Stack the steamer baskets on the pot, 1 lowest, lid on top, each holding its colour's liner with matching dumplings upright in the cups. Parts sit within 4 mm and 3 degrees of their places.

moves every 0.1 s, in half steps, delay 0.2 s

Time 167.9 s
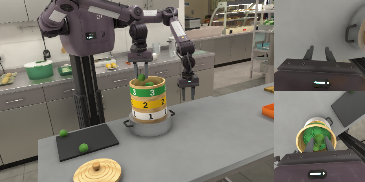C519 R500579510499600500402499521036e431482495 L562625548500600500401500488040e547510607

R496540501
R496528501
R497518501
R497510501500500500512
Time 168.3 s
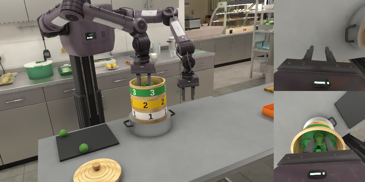C519 R502592510500600500402500521036e435491495 L562625548500600500401500488040e547510607

hold
hold
hold
hold
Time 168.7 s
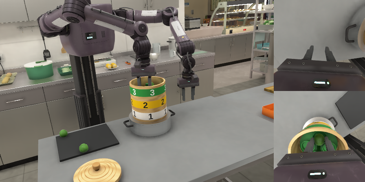C519 R502594510500600500402500521039e435493495 L562625548500600500401500488040e547511607

hold
R496498501
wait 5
R494498498
hold
hold
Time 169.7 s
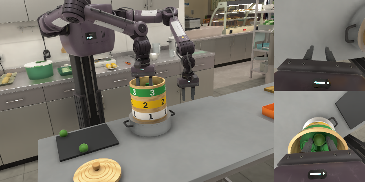C519 R502594510500600500402500521048e435493495 L562625548500600500401500488040e547511607

hold
R497480503
R496458501
R490436497
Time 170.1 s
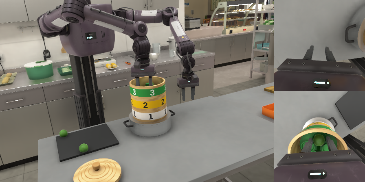C519 R501594510500600500402500521048e435492495 L562625548500600500401500488040e547511607

R483422495
R460422481500498500500
R435436467500496500500e438456472
R416470454500494500500e426472464
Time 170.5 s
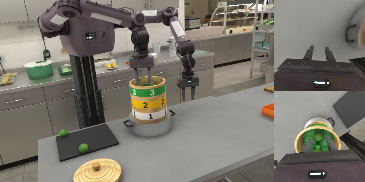C519 R500581509500600500402500521048e431486494 L562625548500600500401500488040e547510607

R407506449500494500500e421494458
R407530449502494501500e424508461
R411542451502494501500
R414548454500494500500
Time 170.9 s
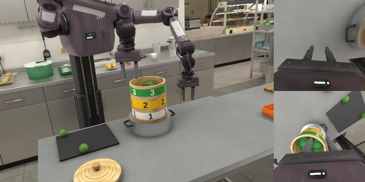C519 R481575499500600500401500516048e409480484 L562625548500600500401500488040e547510607

R413550456500494500500
R413550456500494500500
R414552454e437522486
R416556454500496500500e439536487
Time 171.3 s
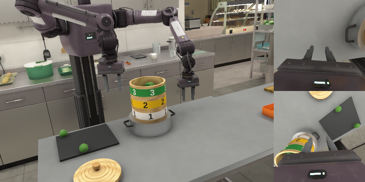C519 R462586488500600501401500512048e392485478 L562625548500600500401500488040e547511607

R420558455498494499500e429558486
R423564459498494499500e432564491
R429572460500496500500e442560496
R436580465500496500500e454566500
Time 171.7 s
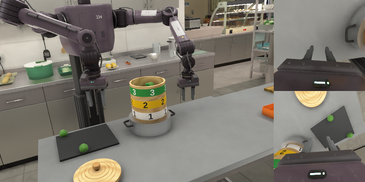C519 R446597479501600500400501508048e380492476 L562625548500600500401500488040e547511607

R446586472e468564500
R458584480497498501500
R473578487498498499500
R485566493e508544501
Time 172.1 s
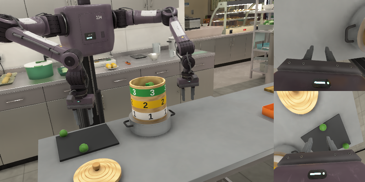C519 R432616471500600501400500505048e368506476 L562625548500600500401500488040e547511607

R492550498e508536501
R496530501e513524500
R500514500
R499506502
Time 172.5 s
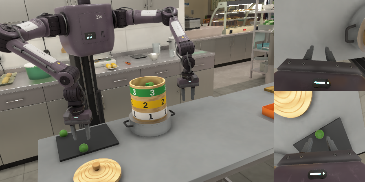C519 R427631469500600500400500504048e369515476 L562625548500600500401500488040e547511607

hold
R499498502
hold
hold
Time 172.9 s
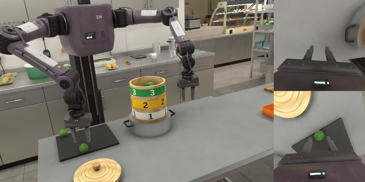C519 R427633469500600500400500504048e369516476 L562625548500600500401500488040e547510607

hold
R499498502
R501498503
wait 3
R497512503
R497526503
